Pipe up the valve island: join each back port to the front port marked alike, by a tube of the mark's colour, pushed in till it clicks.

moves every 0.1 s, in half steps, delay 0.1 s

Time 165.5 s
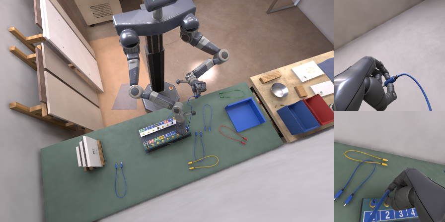C570 R537789314529596496495497400000t514538625i516557626m506543572r490541564l478540558e448736371 L549708348514500401493600499001t519465606i519444607m506455563r490457556l478458550e602734445

R466498504e476498498
R467500503
R476498503
hold
hold
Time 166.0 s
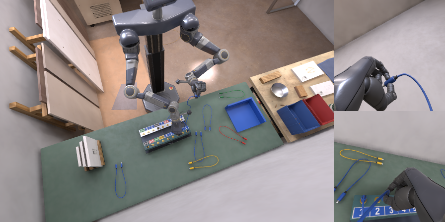C570 R530788314530595496495497400000t514538625i516557626m506543572r490541564l478540558e440736371 L549708348514500401493600499001t519465606i519444607m506455563r490457556l478458550e602734445

hold
hold
hold
R507500499
R519500499 Lt501485492
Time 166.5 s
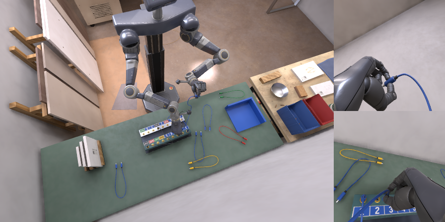C570 R530788314529596496495497400000t514538625i516557626m506543572r490541564l478540558e441736371 L549708348514500401493600499001t519465606i519444607m506455563r490457556l478458550e602734445

R522504501
R516508500
R507510499
R499510502
R491506509
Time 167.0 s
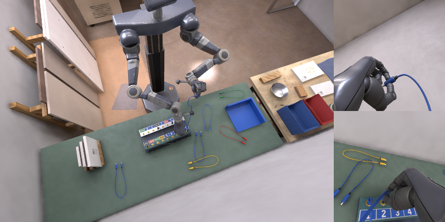C570 R535789314529596496495497400000t514538625i516557626m506543572r490541564l478540558e446737371 L549708348514500401493600499000t519465606i519444607m506455563r490457556l478458550e602734445

R486502513
R484500517
R484498517
R484496517
R486496513e492496498
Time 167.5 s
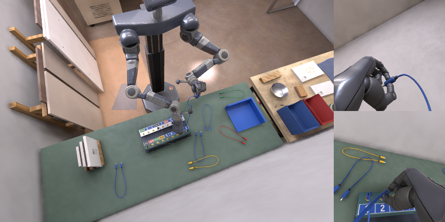C570 R532790317529595496495497400000t514538625i516557626m506543572r490541564l478540558e442738372 L549708348514500401493600499000t519465606i519444607m506455563r490457556l478458550e602734445

R489492503e498490495
R495486493
R493488483501500498500
R491494479
R491498486501500498500
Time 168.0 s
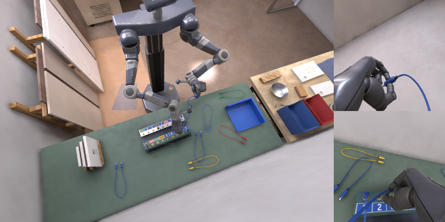C570 R530788316530595496495498400000t514538625i516557626m506543572r490541564l478540558e440737371 L549708348514500401493600499000t519465606i519444607m506455563r490457556l478458550e602734445

hold
hold
hold
hold
hold
R499502502
